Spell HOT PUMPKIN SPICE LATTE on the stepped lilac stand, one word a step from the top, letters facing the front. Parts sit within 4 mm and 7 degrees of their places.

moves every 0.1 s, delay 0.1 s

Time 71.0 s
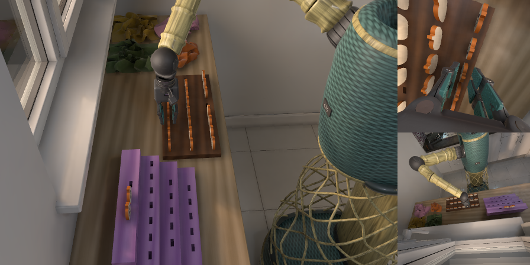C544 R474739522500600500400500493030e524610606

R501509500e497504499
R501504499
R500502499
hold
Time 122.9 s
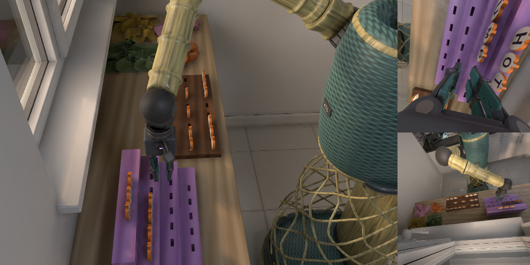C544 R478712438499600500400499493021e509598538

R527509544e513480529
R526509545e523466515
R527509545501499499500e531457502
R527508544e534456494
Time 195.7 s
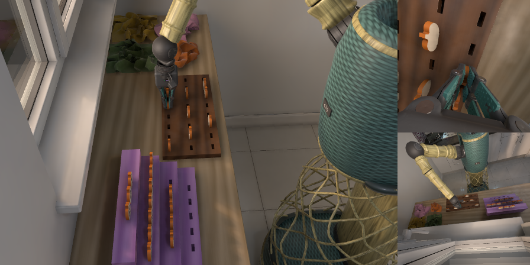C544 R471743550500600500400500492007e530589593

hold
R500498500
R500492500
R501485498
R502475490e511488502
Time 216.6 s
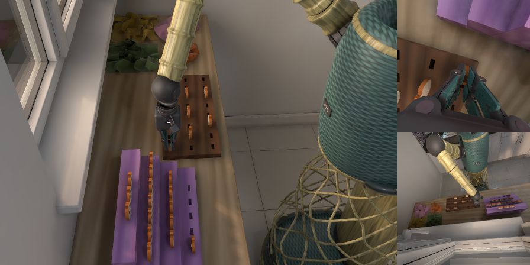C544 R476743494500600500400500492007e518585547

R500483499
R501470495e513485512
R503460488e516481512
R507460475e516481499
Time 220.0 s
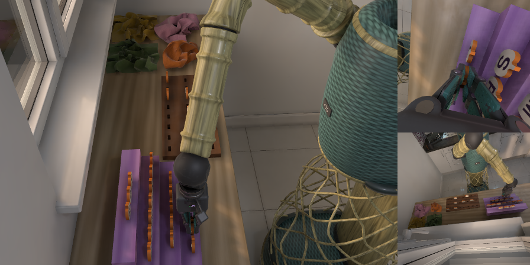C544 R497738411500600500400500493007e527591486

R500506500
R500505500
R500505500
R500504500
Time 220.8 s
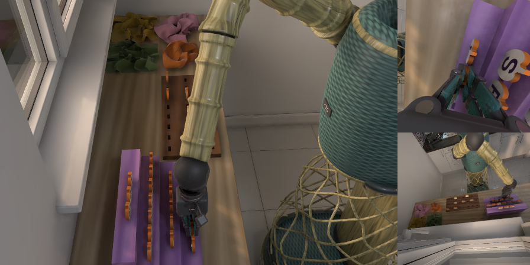C544 R497741411500600500400500493007e526593486

hold
hold
hold
R501498500
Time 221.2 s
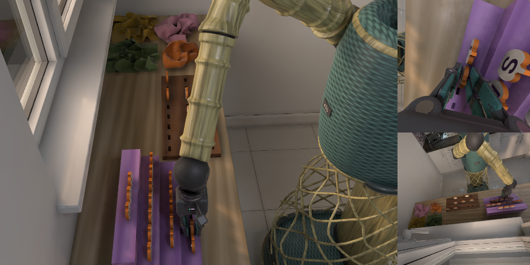C544 R497742411500600500400500493021e526593486

R501490500
R500480501
R500474507e505483516
R501473516500500500509e504480522
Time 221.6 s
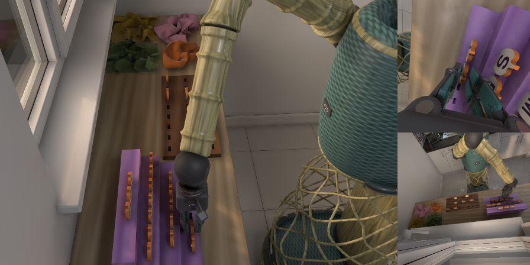C544 R497736411500600500400500493021e527590487

R503479532e504477529
R503486545e503477534
R503493552e502480536
R503496554e502482536
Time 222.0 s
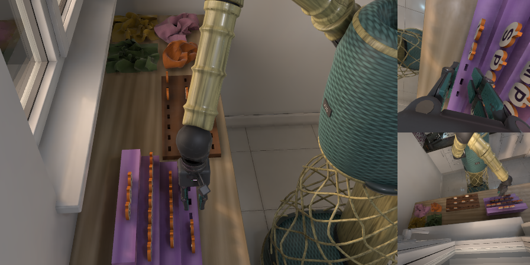C544 R498728426500600500400500493030e529581499

R504499554e507481528
R504499553e512480522
R504499553e509483525
R503498554e505486531
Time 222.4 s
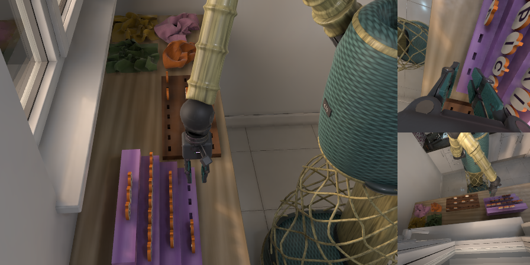C544 R500727450500600499400500493030e532573511

R502499555e504488533
R503500554e504490533
R504499553e505490534
R504498553e506491535
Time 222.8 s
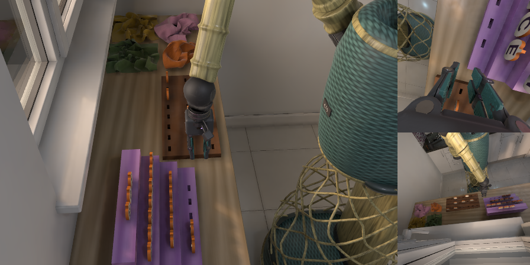C544 R501727473500600499400500493030e534567526

R503499553e507492535
R503499553e508493536
R503499553e508494536
R503499553e509494537
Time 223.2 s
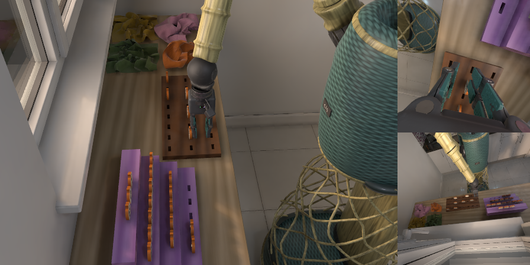C544 R503727497500600499400500493030e538564542

R504499553e510495538
R503499553501499500500
R503498553
R503499553e514499541
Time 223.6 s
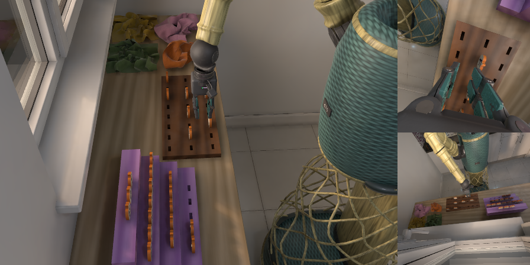C544 R505726520500600499400500492030e542562559

R503499553
R503499554
R503500553e518503542
R503501552e518506543
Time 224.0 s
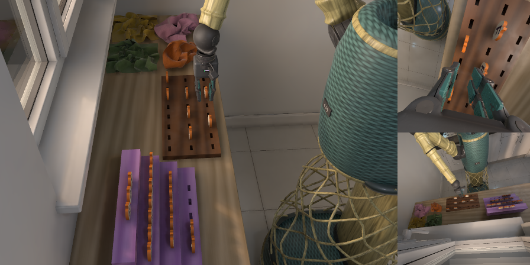C544 R506726543500600499400500492030e549562577

R503504550
R502508545
R501512530
R500513517
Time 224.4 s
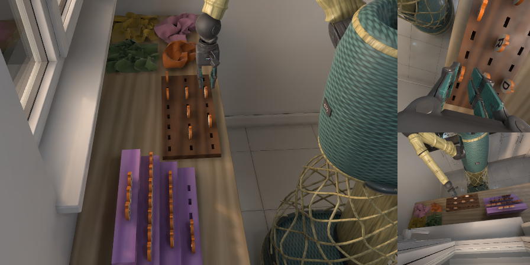C544 R508729563500600499400500492030e556565594

R499509507
R499504502e496504502
R500501500500500500500e499503504
hold
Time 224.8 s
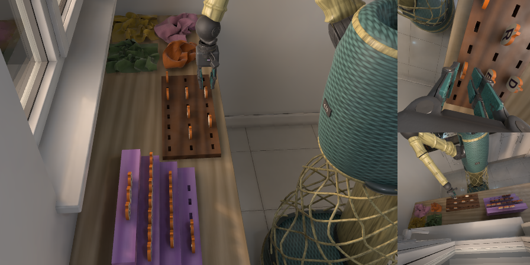C544 R508732566500600500400500492030e554567596

hold
hold
hold
R500508500
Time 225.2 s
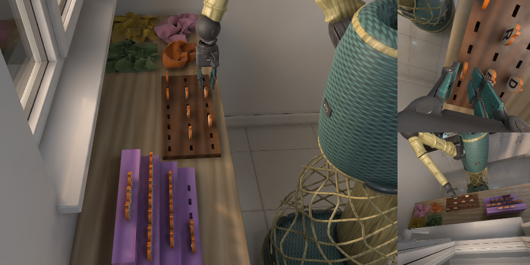C544 R508732566500600500400500492030e554567596

R499516501
R498520500
R499520500
R501515500e484508492
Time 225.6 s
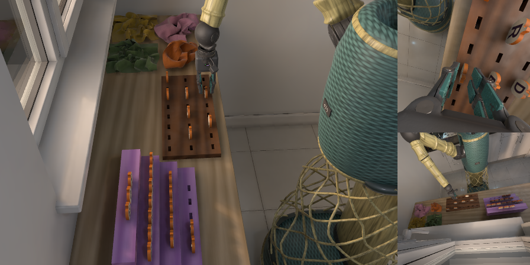C544 R507739567500600500400500492030e548570593

R501509500e491506496
hold
R500501499
R500499499500500500470
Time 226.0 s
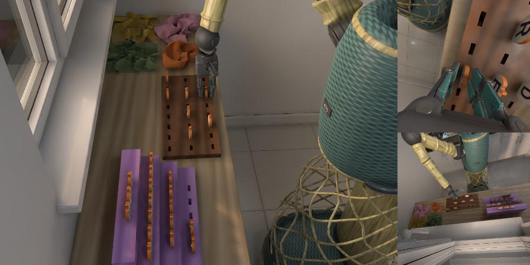C544 R508743567500600500400500492030e543572590

hold
hold
hold
R500499499
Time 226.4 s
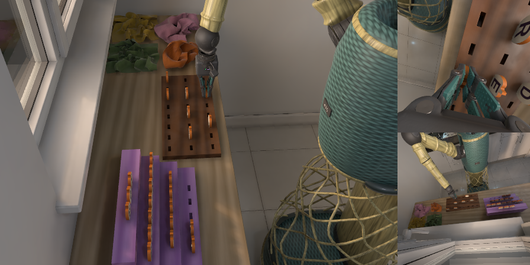C544 R508743567500600500400500492007e544572590

R500493499
R500485498
R500476491
R499471481e521485503
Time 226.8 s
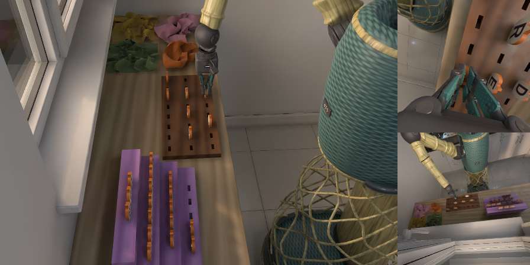C544 R508738566500600500400500492007e546570592

R498475467e510487490
R497483455e497489474
R496491448e487493464
R496496446e484496462
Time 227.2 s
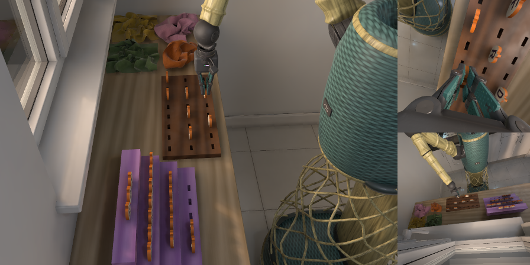C544 R506729551500600500400500492007e550564586

R497499447e483499461
R496500447e484500461
R496500446e485502461
R495500446e487502462
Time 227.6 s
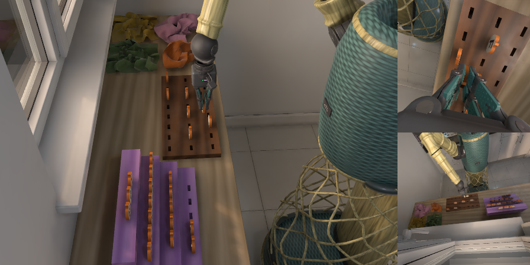C544 R505728531500600501400500492007e543563568

R496500446e488504463
R496500446e489505464
R496500447e490505464
R496501447e491506465
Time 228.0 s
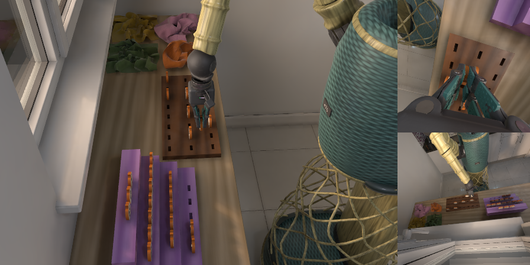C544 R503728504500600500400500492007e538564550

R496500447e492507466
R496500447e493508466
R496500447e493508467
R496500447e494510467
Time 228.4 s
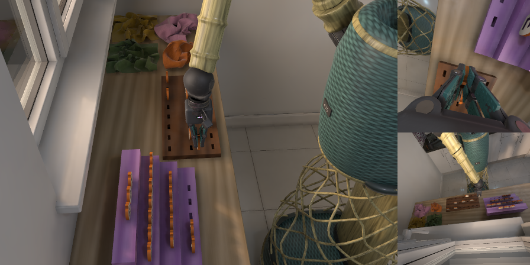C544 R501728481500600500400500492007e535566534

R496500447e495510467
R496500447500501501500e495511468
R496500447
R496501447
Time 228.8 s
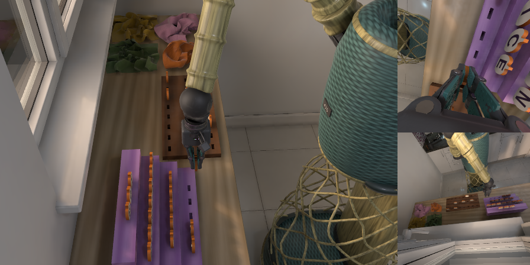C544 R499729458500600501400500493007e532570519

R496501447e496514469
R497503448
R496506451
R497509456e496519471
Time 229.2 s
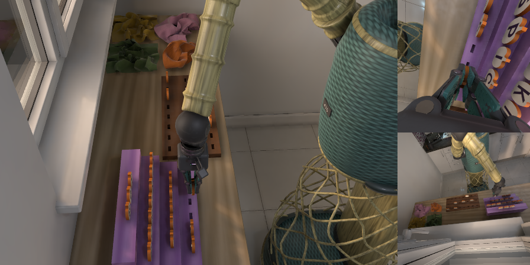C544 R497729436500600501400500493007e530577505

R498512469e494518479
R499514484e495514485
R499511495e497508492
R500506499e499504496
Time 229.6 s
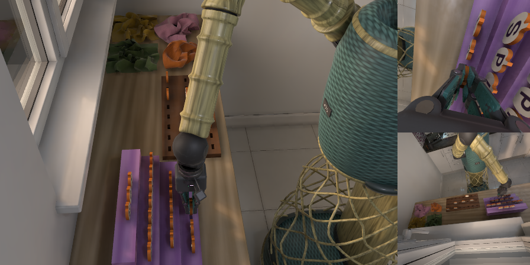C544 R496735424500600500400500493007e528584495

R500502500e499501499
R500501500e499501499
R500501500e500501500
Re500501500
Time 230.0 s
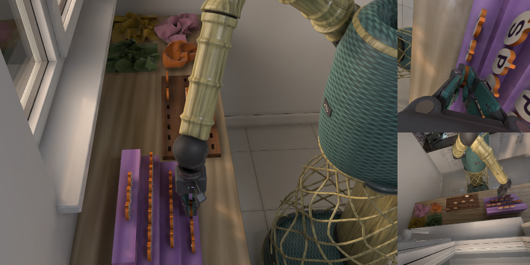C544 R496736424500600500400500493007e528585493

hold
hold
hold
R500502500
R501503500
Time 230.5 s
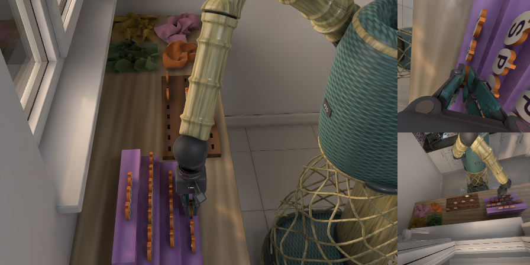C544 R496736424500600500400500493007e528585493

R501504500
R501504500
R500505500
R500505500
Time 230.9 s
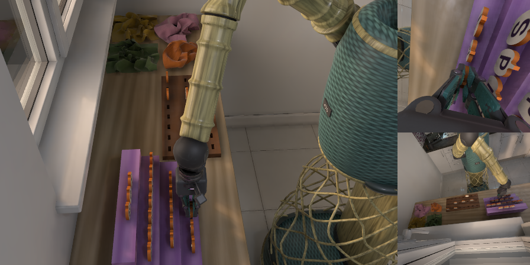C544 R496738424500600500400500493007e528586493

R500505500
R500505500
R500505500
R500505500
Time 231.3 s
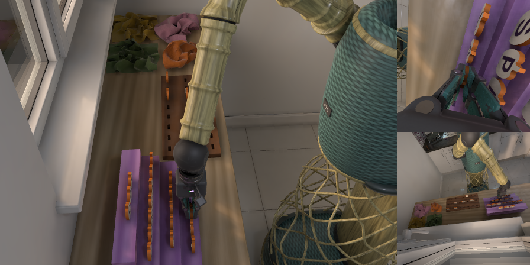C544 R496740424500600500400500493007e527587491

hold
hold
hold
R501500500500500500514
hold
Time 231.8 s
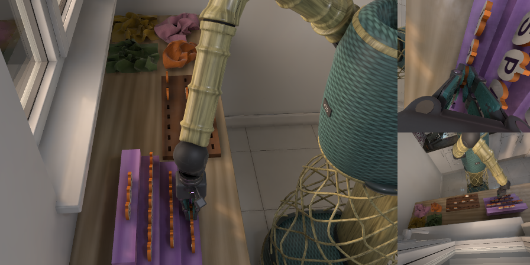C544 R496741424500600500400500493007e527588491

hold
hold
R500494500
R500485500
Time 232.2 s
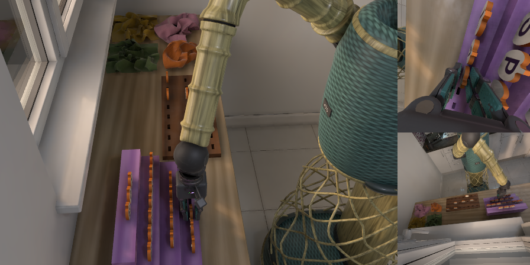C544 R496741424500600500400500493021e527588491

R499476504
R498472511e504483522
R496475524500500499509
R493483540
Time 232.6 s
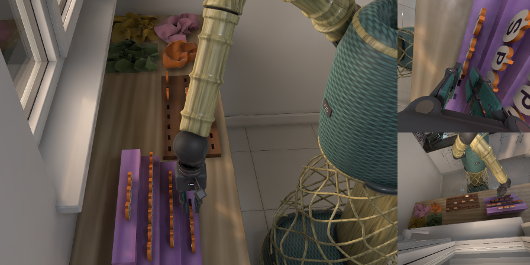C544 R496733426500600500400500493021e529582496

R491490551e498485539
R491495553e497488540
R490498553e497490539
R491499553e498492538
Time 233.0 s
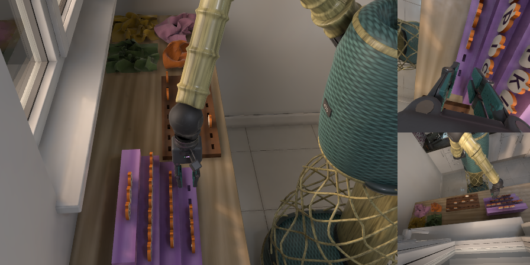C544 R493727446500600500400500493030e529576512

R491499553e499493539
R490499554e500494539
R490498554e500495539
R491499553e501496540
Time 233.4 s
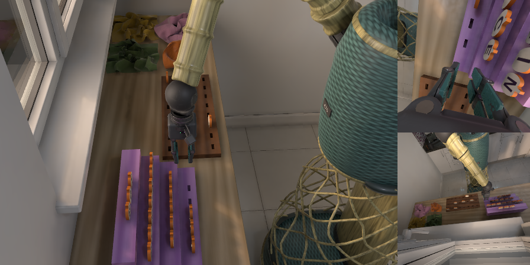C544 R489727469500600499400500493030e528573530

R491499552e502497540
R491499553e504498540
R490498554e505498541
R491499553500499500500e506500541
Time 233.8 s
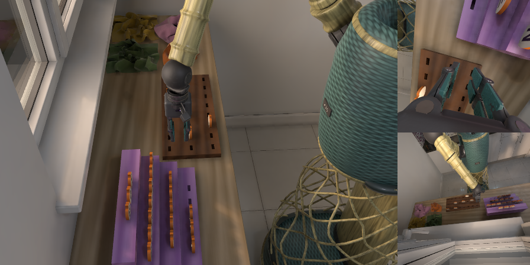C544 R485726492500600500400500493030e530571548

R490499553e507501541
R490499552e508503541
R490498552e509503541
R491499553e510504540
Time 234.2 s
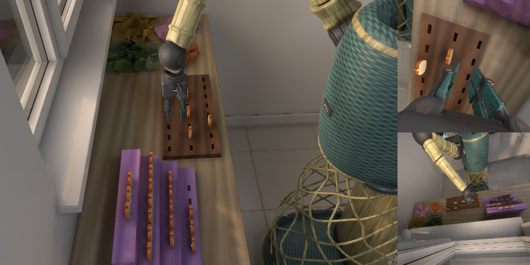C544 R481726516500600499400500492030e533572567

R491499553e511505539
R490499553e512507539
R490498552e513507538
R490499552e513508537
